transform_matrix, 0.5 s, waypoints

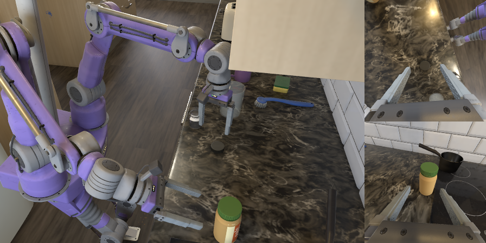R 471 -306 106, 86 17 -49, 19 -98 -1, 80. L 482 -13 132, 0 0 -100, -94 34 0, 80. Camera 516 -715 724, -15 76 -64, 98 19 0
right matrix: 0.482 0.187 0.856 0.471 0.086 -0.982 0.166 -0.306 0.872 -0.006 -0.490 0.106; gripper: 0.080
left matrix: -0.337 -0.942 0.000 0.482 -0.942 0.337 -0.004 -0.013 0.003 -0.002 -1.000 0.132; gripper: 0.080

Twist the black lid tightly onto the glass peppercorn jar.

right matrix: 0.467 0.417 0.780 0.426 0.184 -0.908 0.376 -0.211 0.865 -0.032 -0.501 0.113
left matrix: 0.627 -0.779 -0.002 0.500 -0.779 -0.627 0.000 0.015 -0.001 0.002 -1.000 0.097
